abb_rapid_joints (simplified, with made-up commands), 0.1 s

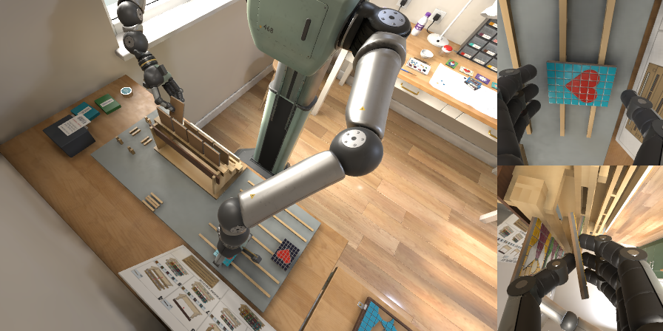R joints 103 88 -130 123 -30 25 -65, 400 -235 1065, 15 77 -62, -96 -4 -28, 1, tips 0 -12 143, 23 6 146, 0 7 146, -23 8 145. L joints 85 22 -117 60 -62 10 -50, 630 221 919, -1 0 -100, 100 -3 -1, 95, tips 0 57 145, 23 -56 146, 0 -56 147, -23 -55 147. Torso joints 885. Base. Camera 776 296 1742, -45 -23 -86, -60 79 11
T_ROB_R: MoveAbsJ [102.9,88.2,-130.2,122.6,-30.5,24.5,-65.1], v10, fine, tool0;
T_ROB_R: g_MoveTo 0.8;
T_ROB_R: Set_thumb [0.0,-11.8,143.2];
T_ROB_R: Set_index [23.0,6.1,145.6];
T_ROB_R: Set_middle [0.0,6.7,145.9];
T_ROB_R: Set_ring [-23.0,7.7,145.1];
T_ROB_L: MoveAbsJ [84.6,22.0,-116.7,60.4,-62.4,9.5,-49.6], v10, fine, tool0;
T_ROB_L: g_MoveTo 95.4;
T_ROB_L: Set_thumb [0.0,57.4,144.7];
T_ROB_L: Set_index [23.0,-55.6,146.5];
T_ROB_L: Set_middle [0.0,-55.7,146.5];
T_ROB_L: Set_ring [-23.0,-55.4,146.7];
Set_torso [884.7];
Set_base [0.0,0.0,0.0];

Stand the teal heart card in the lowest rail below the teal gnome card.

T_ROB_R: MoveAbsJ [98.8,86.9,-130.4,121.4,-26.8,23.5,-67.0], v200, fine, tool0;
T_ROB_R: g_MoveTo 0.0;
T_ROB_R: Set_thumb [0.0,10.2,132.2];
T_ROB_R: Set_index [23.0,-7.7,138.9];
T_ROB_R: Set_middle [0.0,-8.1,139.0];
T_ROB_R: Set_ring [-23.0,-5.3,139.1];
T_ROB_L: MoveAbsJ [85.0,22.2,-116.6,60.8,-62.7,9.5,-49.5], v20, fine, tool0;
T_ROB_L: g_MoveTo 96.0;
T_ROB_L: Set_thumb [0.0,57.2,144.8];
T_ROB_L: Set_index [23.0,-56.5,146.4];
T_ROB_L: Set_middle [0.0,-56.7,146.4];
T_ROB_L: Set_ring [-23.0,-55.2,146.7];
Set_torso [881.2];
Set_base [0.1,0.0,0.0];
